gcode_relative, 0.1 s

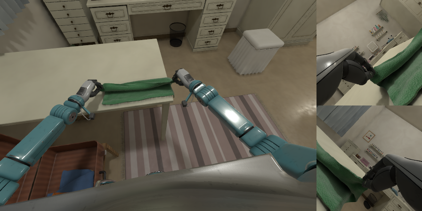R 594 -186 867, 61 21 -77, 72 25 64, 0, tips 15 38 125, 21 50 126, 4 46 124. L 606 213 853, 59 -25 -77, -71 30 -64, 0, tips 15 -51 120, 22 -54 124, 3 -52 123. Base. Head -10 58. Camera 122 -12 1391, 52 -9 -85, -17 -99 0

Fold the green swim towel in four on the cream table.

T1 G91 G1 X-2.9 Y-0.4 Z-2.7 A0.3 B-1.1 C0.0 S0.0
T2 G91 G1 X-1.7 Y1.3 Z-1.9 A-0.1 B-0.5 C0.0 S0.0
